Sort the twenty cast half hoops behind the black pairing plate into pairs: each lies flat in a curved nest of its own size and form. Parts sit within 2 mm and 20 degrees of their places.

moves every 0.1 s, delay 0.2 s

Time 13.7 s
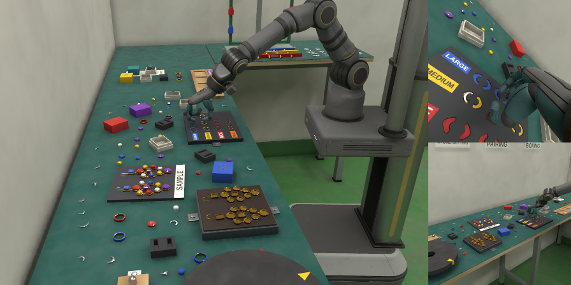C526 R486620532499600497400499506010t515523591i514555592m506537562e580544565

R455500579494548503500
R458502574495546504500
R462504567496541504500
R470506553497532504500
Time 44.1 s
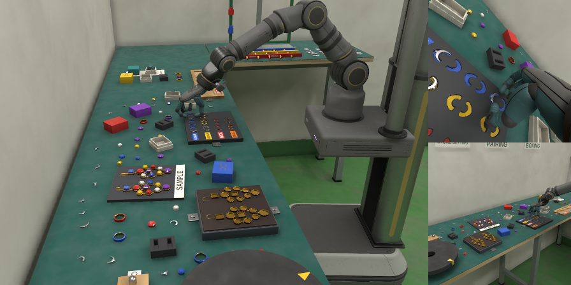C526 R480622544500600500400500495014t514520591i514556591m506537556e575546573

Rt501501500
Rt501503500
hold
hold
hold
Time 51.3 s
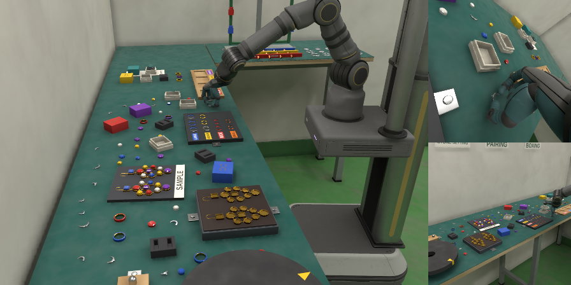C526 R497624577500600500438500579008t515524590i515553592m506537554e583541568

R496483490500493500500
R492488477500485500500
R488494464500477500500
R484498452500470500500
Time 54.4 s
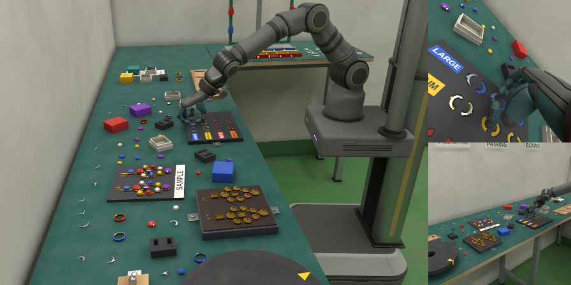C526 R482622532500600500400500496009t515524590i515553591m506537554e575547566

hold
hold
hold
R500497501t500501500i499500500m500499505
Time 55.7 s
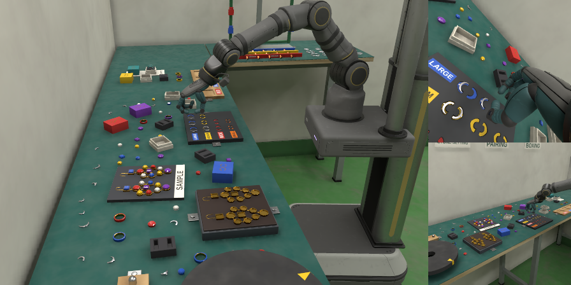C526 R482614532500600500400500496007t515524590i515553591m506536562e577545568

Rt500501501i500501501m500500501
Rt500501500i500499499
Rt500503499i500497499m500500498 B501502500
Rt500501500i500501500m500501500 B504507502
Ri500501501 B509516504
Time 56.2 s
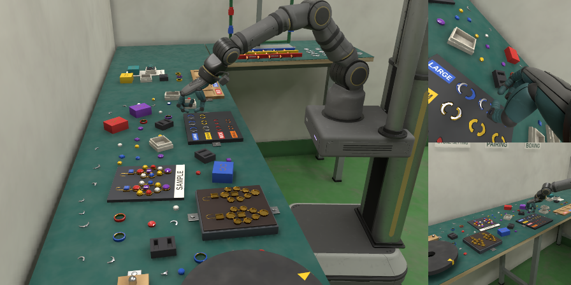C526 R482613532500600500400500496005t515526590i515552591m505536562e577545568

Rt500499501m500500502 B515525506
Rm500500501 B520533507
B523540509
B527547511
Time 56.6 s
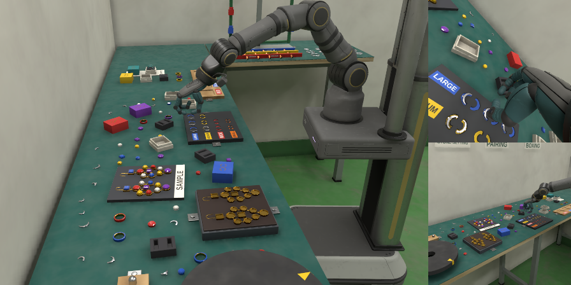C526 R479613525500600500400500495005t515527590i515552592m505537562e574545562

B530553513
B533557513
B534560514
B536562515
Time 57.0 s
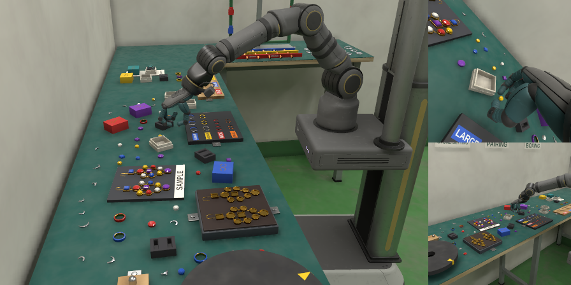C526 R470613502500600500400500492005t515527590i515552592m505537562e563545542

B536564515
B536563514
B535561514
B533558514
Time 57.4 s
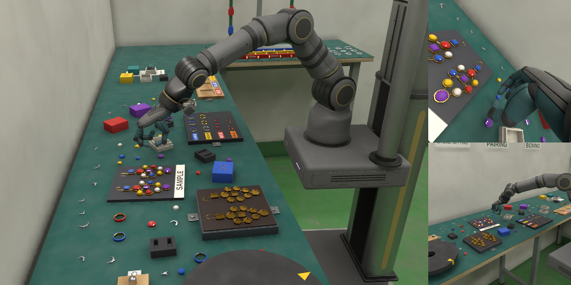C526 R458613470500600500401500488005t515527590i515552592m505537562e550545514

B531554513
B528549511
B525543510
B521536508
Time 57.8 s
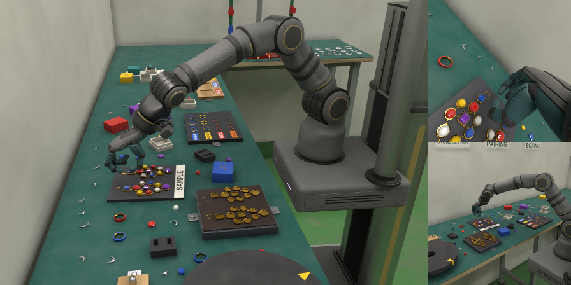C526 R449613439500600500401500484005t515527590i515552592m505537562e539545487

B516528507
B511519504
B506510502
hold
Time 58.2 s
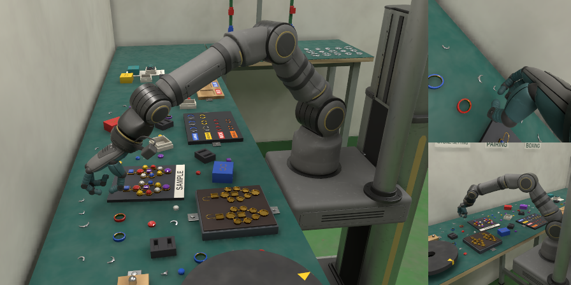C526 R443613419500600500402500481005t515527590i515552592m505537562e532545469

hold
hold
hold
hold
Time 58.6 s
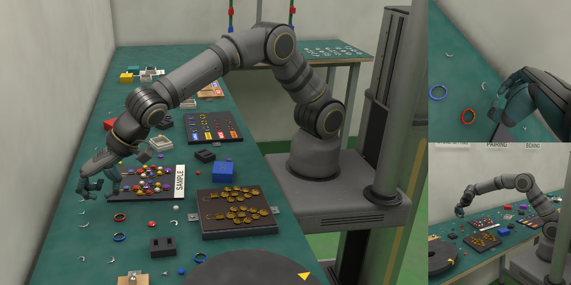C526 R442613416500600500402500481005t515527590i515552592m505537562e531545466

hold
R496499510500496500500
R490499522500490500500
R481499541500481500500
R474500557500474500500
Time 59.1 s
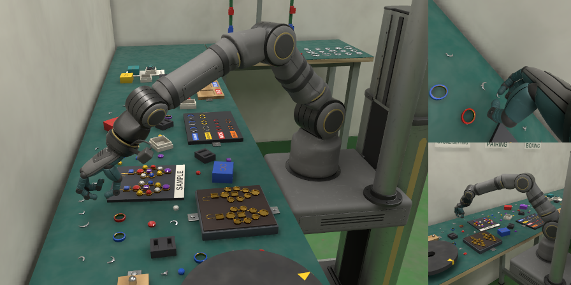C526 R442613417500600500402500480005t515527590i515552592m505537562e531545466

R469499568500469500500
R467499570499468500500
R472502560499472500500
R479507547499479500500
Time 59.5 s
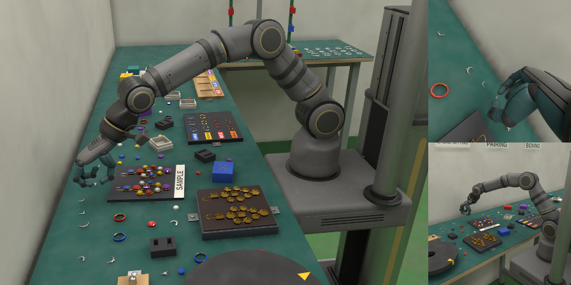C526 R435613432500600501410501457005t515527590i515552592m505537562e525546479

R488515528
R494520514500494500500
R498521504
R499517502
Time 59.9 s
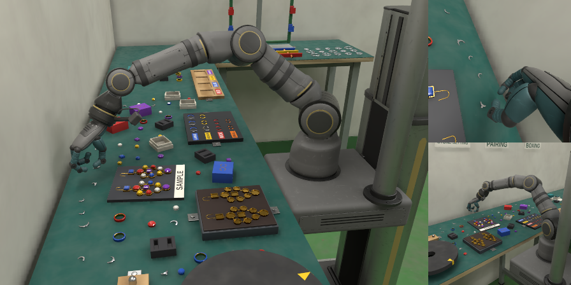C526 R427615448500600500424500435005t515527590i515552592m505537562e518553493

R500511501
hold
hold
hold
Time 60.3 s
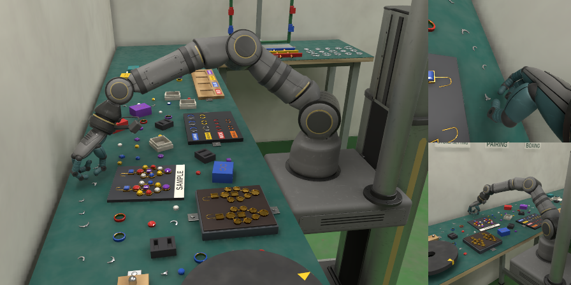C526 R427621450501600500425500433005t515527590i515552592m505537562e516556494

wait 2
R501501499
R503502498500500501500
R504504497
R504504497
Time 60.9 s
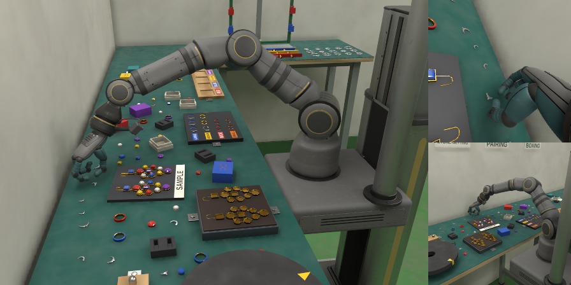C526 R427622449501600500425500433005t515527590i515552592m505537562e516556494

R503506497
R502506498
R501506499
R501506500
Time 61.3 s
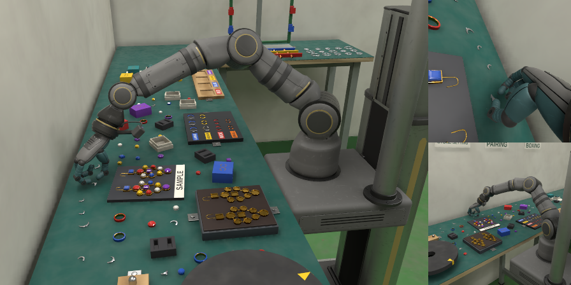C526 R428623448500600500425500434005t515527590i515552592m505537562e517555494

R501505500
R500505500
R500504500
hold
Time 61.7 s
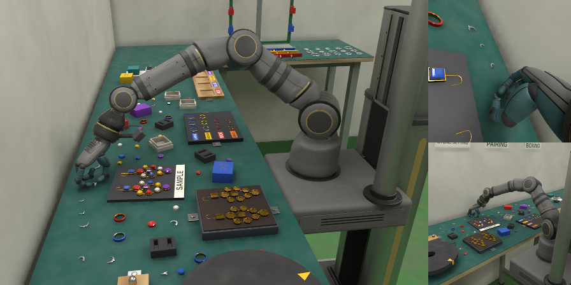C526 R429625448500600500425500433005t515527590i515552592m505537562e516555494

R500499500
hold
Ri499501501
hold
hold
R500500501
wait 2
R500501501t500504500i500496500
Rt500505500i501495500
hold
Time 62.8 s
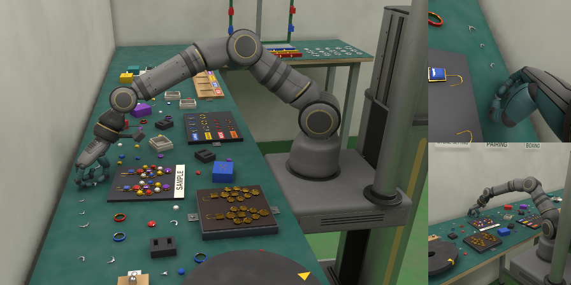C526 R429625448500600500425500433006t515526590i515553592m505537562e516556494

Rt500503500i501495500
Rt500502500i500496500
Rt500502500i500496500
Rt500500499i500499499
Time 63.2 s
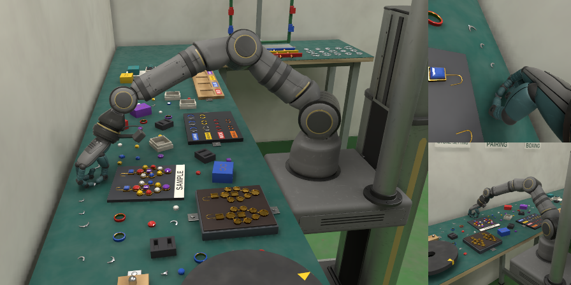C526 R429626448500600500425500433000t515531591i516547591m505537562e516556494

Rt501502498i501497498m500500497
hold
Rt500504498i500496498
R500500500t500503499i500496499m500500497
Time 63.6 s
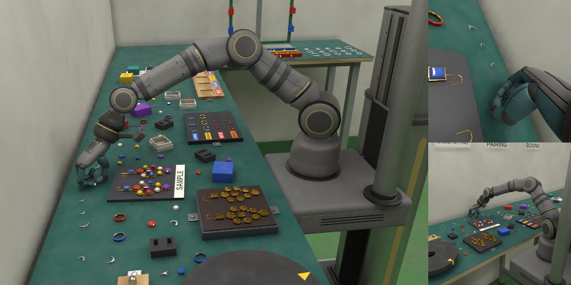C526 R429626448500600500425500433000t515531590i516546591m505537561e516556494

hold
Rm500500497
hold
Rm500500497
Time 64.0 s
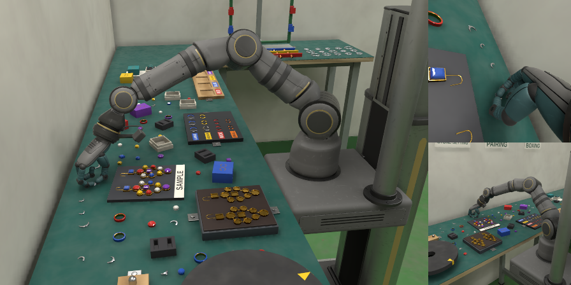C526 R429625448500600500425500433000t515531590i516546592m505537557e516556494

R500498500
R500495500
R500488500
R500480500
R504475505500498500500
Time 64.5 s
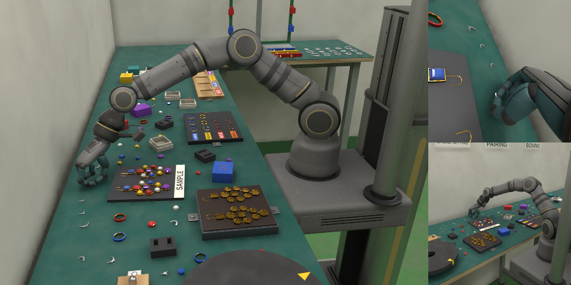C526 R429625448500600500425500433000t515531590i516545591m505537555e516555494

R511473512500496500500
R523476525500492500500
R535481537500487500500
R546488550500483500500
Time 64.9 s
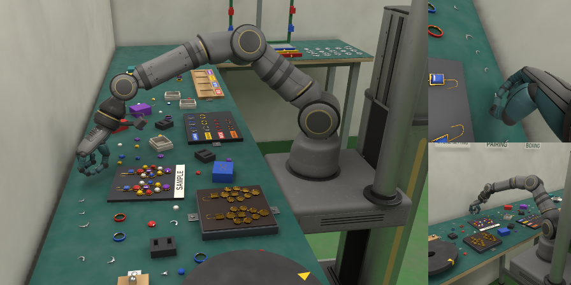C526 R430617450500600500427500432000t515531590i516545591m505537555e519553495

R555493559500480500500
R561497564500478499500
R563499566500476499500
R564500567500476499500
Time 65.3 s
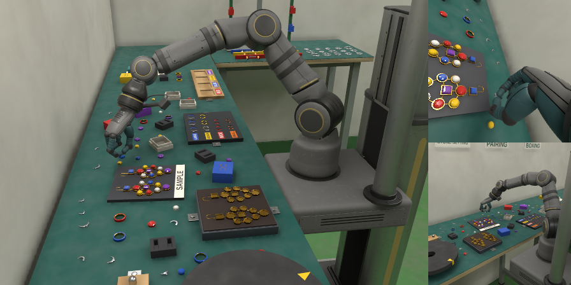C526 R445613466499600500441499420000t515531590i516545591m505537555e530546506

R564500567499476499500
R564500567499476499500
R564500567499476499500e539499520
R564503567500476499500
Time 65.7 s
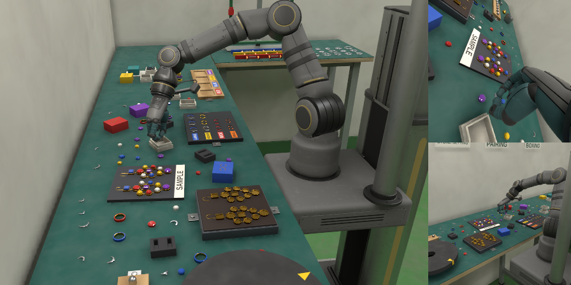C526 R465613488499600500464500407000t515531590i516545591m505537555e545542516

R563507568500476499500
R560513564500477499500
R556519559500479499500
R546520548500483499500
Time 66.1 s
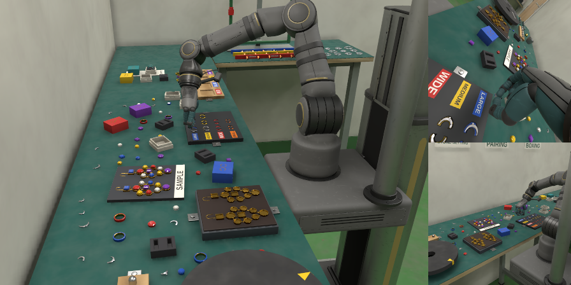C526 R486614509499600500489499401000t515531590i516545591m505537555e557541522

R535518537500487499500
R522512523500491499500
R511507512
R504503504501498499500
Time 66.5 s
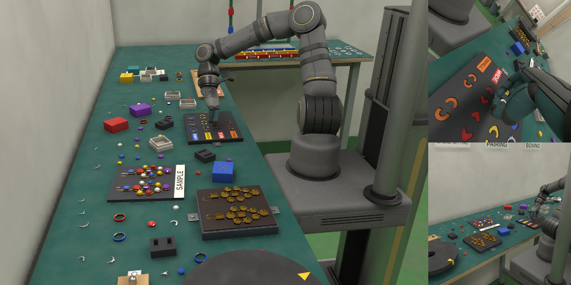C526 R500620525499600499508499400000t515531590i516545591m505537555e563544527

hold
R499500500
hold
R499500500500502500500
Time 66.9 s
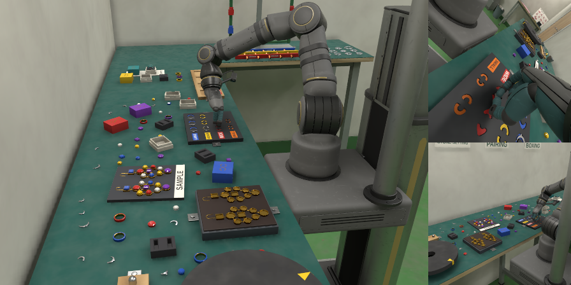C526 R502622527500600500511500401000t515531590i516545591m505537555e564545528

R499501500500506500500
R499502500500508500500
R499502500500507500500
R500502500
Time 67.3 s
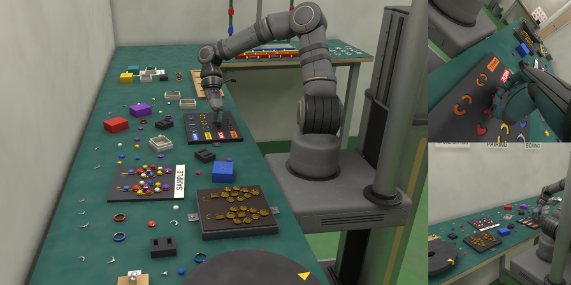C526 R502622527500600500507500400000t515531590i516545591m505537555e564545528

hold
hold
hold
hold
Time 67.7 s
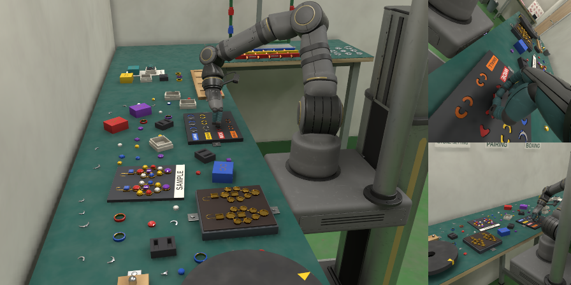C526 R502622527500600500503500400000t515531590i516545591m505537555e565544527

hold
R499500500
R499500499
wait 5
R499499500
R500498501
hold
R500500501
hold
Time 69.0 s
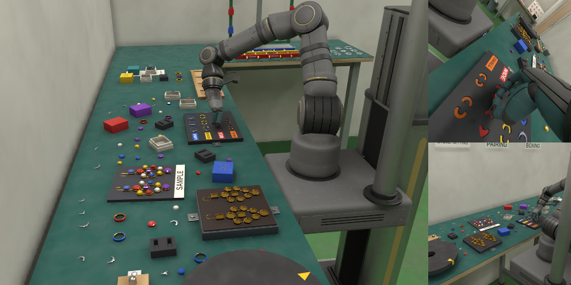C526 R502622527500600500503500400000t515531590i516545591m505537555e565544527

hold
R500501500
hold
hold
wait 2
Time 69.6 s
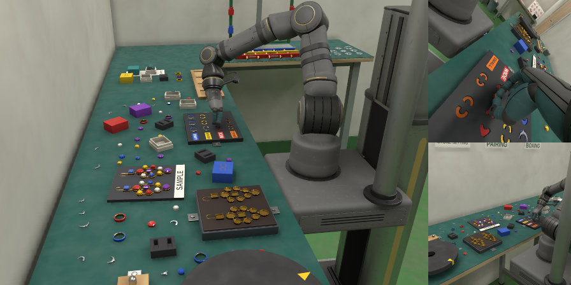C526 R502622527500600500503500400000t515531590i516545591m505537555e565544527

Rt500501500i500499500
Rt500499500i500501500
Rt500498500i500502500
Rt500497500i500503500
Rt500496500i499506500m500500501
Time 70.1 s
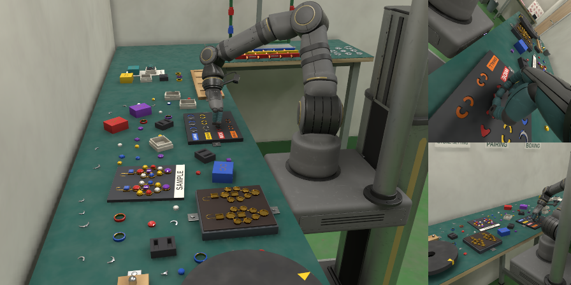C526 R502622527500600500503500400000t515530591i516545591m505537555e565544527

Ri499506500m500500504
hold
Rm500500504
hold
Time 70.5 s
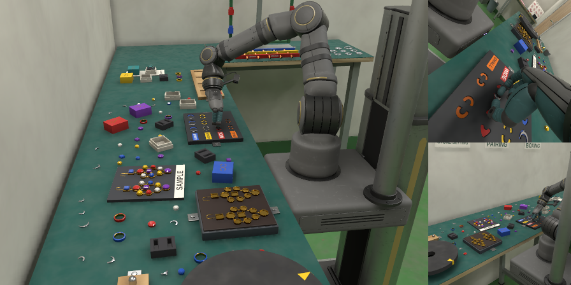C526 R502622527500600500503500400004t515527590i515551591m505537557e565544527

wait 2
R494495492500502500500t500497500i500504500m500500501
R488490482500504500500t499495500i499505500m500500502
R479482466500508500500m500500502
R471477453500511500500t500497500m500500502
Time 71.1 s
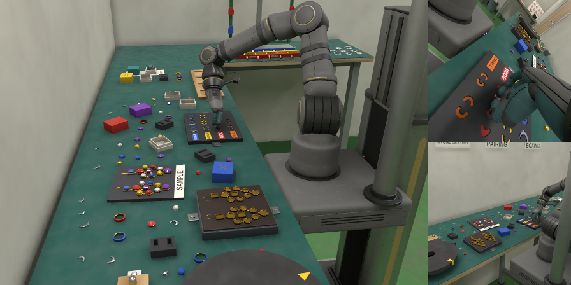C526 R502622526500600500502500400006t515526591i515553591m505537560e565544527

R463477440500514500500
R457481430500516500500
R455489425500518500500
R453494423499519500500
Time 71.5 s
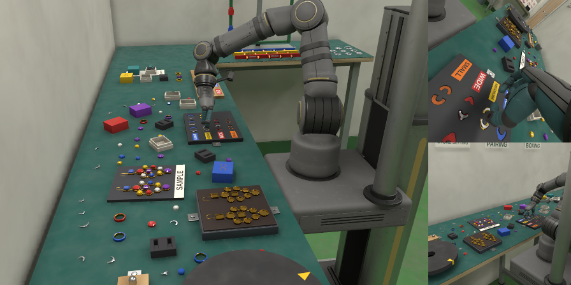C526 R494616513500600500492500400013t514521590i514557591m505537562e563540521

R453498422499519500500
R453499422499518500500
R453500422500518501500
R453500422500518501500
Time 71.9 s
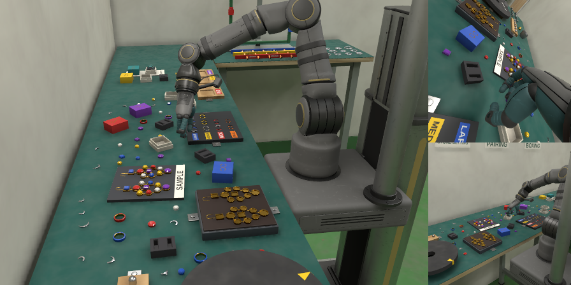C526 R479613489501600500472500404013t514521590i514557591m505537562e556537513

R452500422500519501500
R452500422499519501500
R452500422499519501500
R452500422500518501500
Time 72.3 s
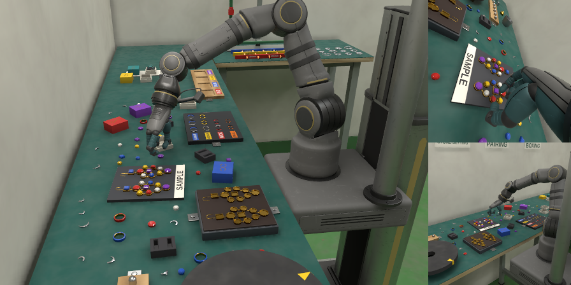C526 R464613464501600501453501412013t514521590i514557591m505537562e544538507

R452500422500518501500
R453501423500518501500
R456504428500517502500
R461509435500516502500
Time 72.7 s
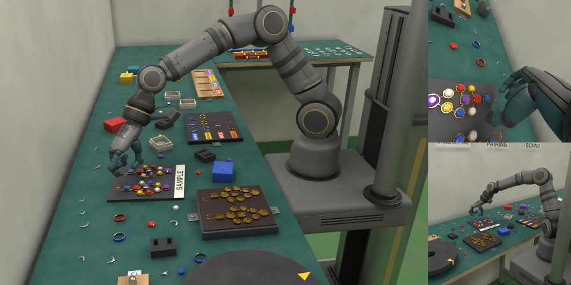C526 R449613438502600500436501423013t514521590i514557591m505537562e530543494

R469516448500513502500
R477522463501509501500
R486522479501505501500
R492518491
